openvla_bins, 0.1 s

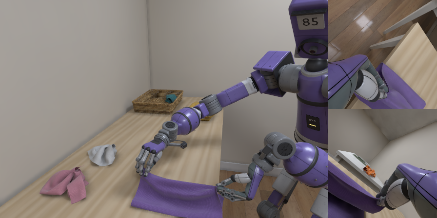R -67 227 772, -39 88 -29, -29 -41 -87, 0, tips 13 39 125, 21 48 125, 4 50 125, -12 47 121. L 178 252 680, -91 24 35, -17 -96 20, 0, tips 10 -37 125, 18 -44 123, 5 -50 126, -13 -47 122. Base. Camera 1333, -3 -95 -30

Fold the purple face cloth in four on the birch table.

131 131 135 128 128 128 0 128 128 128 128 128 128 128 128 128 128 128 128 131 131 134 127 129 125 1 128 128 128 128 128 128 128 128 128 128 128 128 128 128 128
